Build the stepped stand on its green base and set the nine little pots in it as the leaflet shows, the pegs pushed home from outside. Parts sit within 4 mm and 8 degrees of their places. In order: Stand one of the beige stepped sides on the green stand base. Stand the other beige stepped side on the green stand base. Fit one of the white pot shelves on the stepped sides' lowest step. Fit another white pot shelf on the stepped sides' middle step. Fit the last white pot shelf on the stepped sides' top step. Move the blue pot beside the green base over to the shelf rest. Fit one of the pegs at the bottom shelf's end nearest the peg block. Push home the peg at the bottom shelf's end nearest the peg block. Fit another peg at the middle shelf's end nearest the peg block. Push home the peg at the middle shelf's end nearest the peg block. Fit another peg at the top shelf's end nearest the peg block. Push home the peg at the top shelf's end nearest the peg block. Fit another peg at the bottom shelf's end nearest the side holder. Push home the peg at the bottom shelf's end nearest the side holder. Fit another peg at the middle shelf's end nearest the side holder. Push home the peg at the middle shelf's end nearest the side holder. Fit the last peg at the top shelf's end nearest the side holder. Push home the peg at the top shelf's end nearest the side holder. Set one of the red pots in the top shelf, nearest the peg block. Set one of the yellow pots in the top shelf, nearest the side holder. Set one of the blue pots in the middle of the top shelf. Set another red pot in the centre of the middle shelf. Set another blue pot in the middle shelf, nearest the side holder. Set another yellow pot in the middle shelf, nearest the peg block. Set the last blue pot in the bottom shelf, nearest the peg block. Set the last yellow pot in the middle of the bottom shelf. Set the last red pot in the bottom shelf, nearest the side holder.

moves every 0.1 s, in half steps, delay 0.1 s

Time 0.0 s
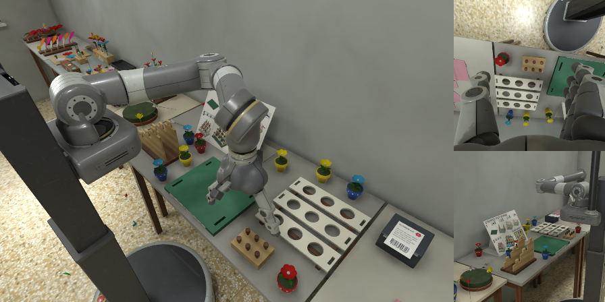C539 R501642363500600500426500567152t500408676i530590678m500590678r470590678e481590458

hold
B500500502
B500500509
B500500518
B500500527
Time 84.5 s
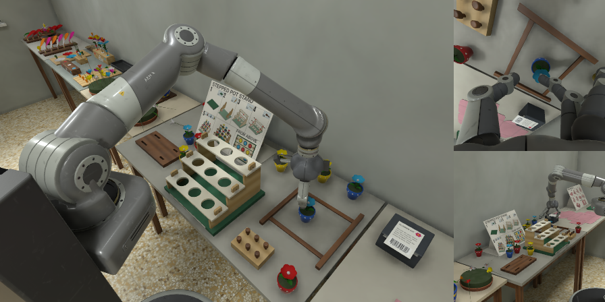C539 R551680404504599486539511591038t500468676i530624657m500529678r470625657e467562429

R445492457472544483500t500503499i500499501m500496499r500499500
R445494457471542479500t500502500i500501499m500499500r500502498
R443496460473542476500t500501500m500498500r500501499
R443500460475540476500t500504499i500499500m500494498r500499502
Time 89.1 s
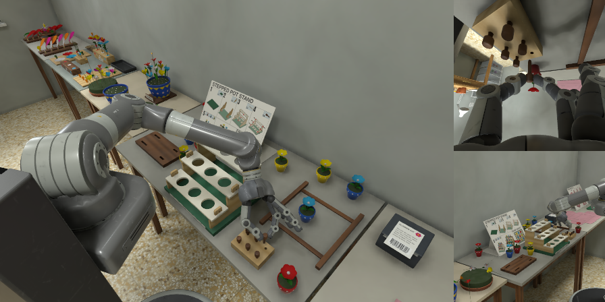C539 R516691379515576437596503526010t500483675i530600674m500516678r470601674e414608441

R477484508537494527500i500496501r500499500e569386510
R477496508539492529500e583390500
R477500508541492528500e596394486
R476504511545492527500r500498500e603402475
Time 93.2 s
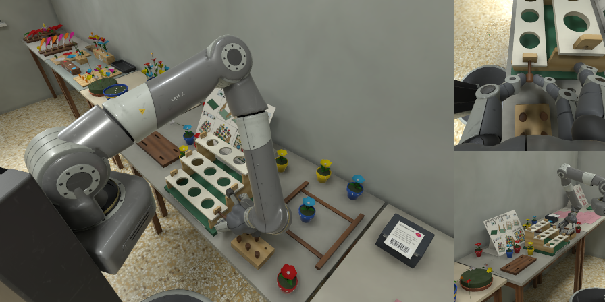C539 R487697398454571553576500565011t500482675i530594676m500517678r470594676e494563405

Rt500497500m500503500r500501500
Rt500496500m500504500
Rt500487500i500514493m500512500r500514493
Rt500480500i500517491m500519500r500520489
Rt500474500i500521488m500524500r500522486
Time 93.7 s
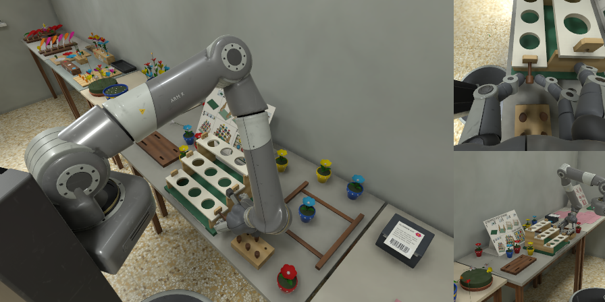C539 R487697398454571553576500565022t500477676i530596675m500523678r470598675e494563405

Rt500472500i500515490m500527500r500514490
Rt500475500i500512492m500523500r500510492
Ri500509493r500506495
Ri500506495r500504497
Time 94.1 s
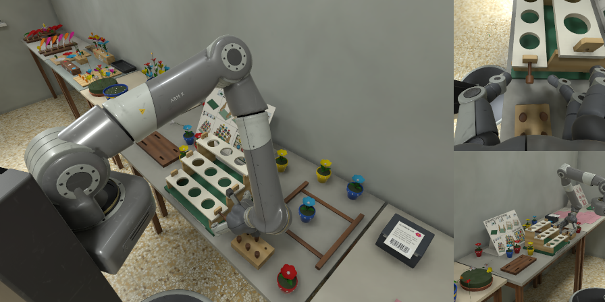C539 R487697398454571553576500565081t500448676i530618662m500552679r470621661e494563405

hold
R501498498
R511484489r500501499
R519468480r500502498
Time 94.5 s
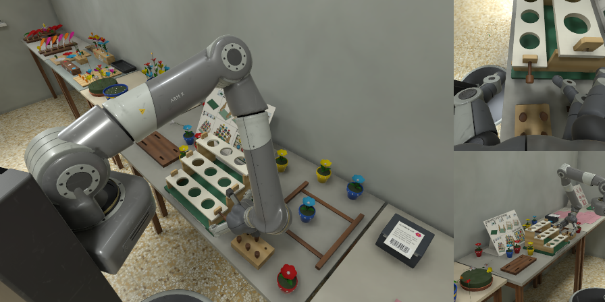C539 R487697398454571553576500565096t500439676i530624657m500559679r470623659e494563405

R516470483492506500500
R506482492484512502500
R499490502482516503500r500503497
R495492505480520503500
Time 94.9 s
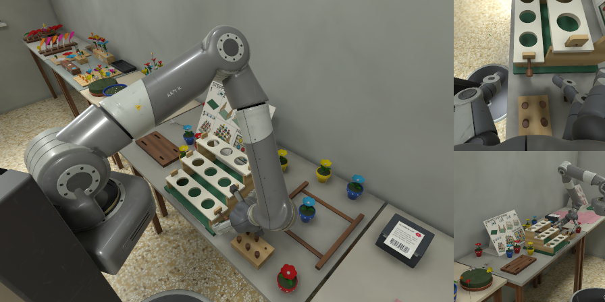C539 R490692394456574551579504562096t500439676i530624657m500559679r470622659e492558405

R492492508472526504500
R489494511468532503500e422492571
R485496514465536501500e414496572
R487496514465538501500e410496564
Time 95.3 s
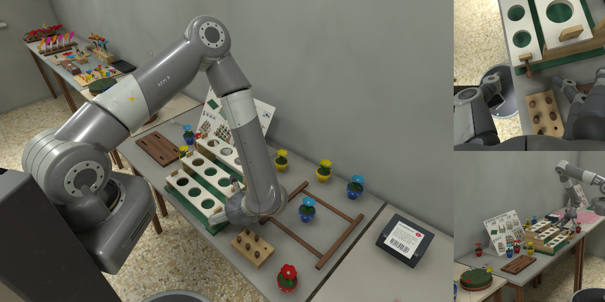C539 R489690396464583543589517542097t500439676i530624657m500559679r470622659e480555417

R489494513468538498500e404498560
R487494514468540498500
R485494514470542496500
R485496514471542493500
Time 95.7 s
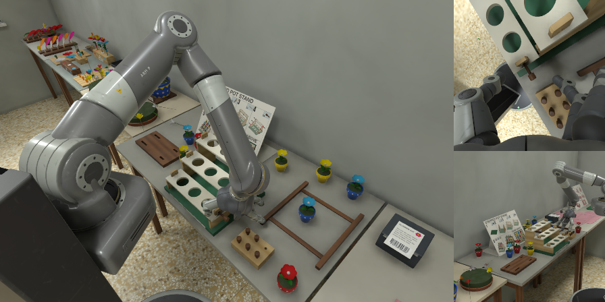C539 R486689398474592530597524508097t500439676i530624657m500559679r470622659e459555430

R487496514473542493500
R487496514475542492500
R487496514475544490500e382520524
R487496514476544488500e377526520
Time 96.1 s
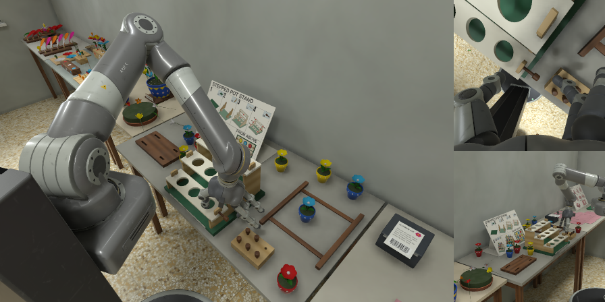C539 R484688401487598516594517471097t500439676i530624657m500559679r470622659e436557438

R486496516479544485500
R487498514481544484500
R489502511484540486500
R493508510486534487500
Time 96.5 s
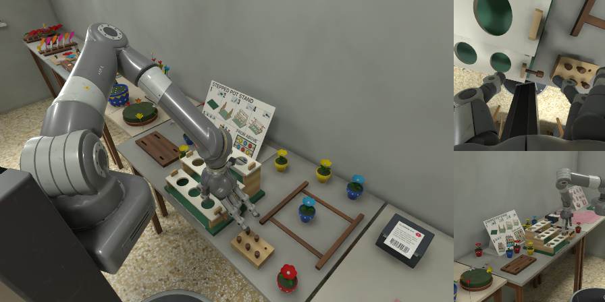C539 R481688404500600501579501439097t500439676i530624657m500559679r470622659e410562441

R494528508492520492500
R497544503497508497500
R500544500
R502534499500500500500
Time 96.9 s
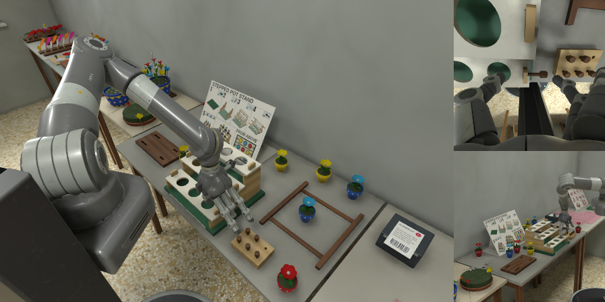C539 R480693406506600494568491427097t500439676i530624657m500559679r470622659e400570441

R499516498
R498504499
R500500500
hold
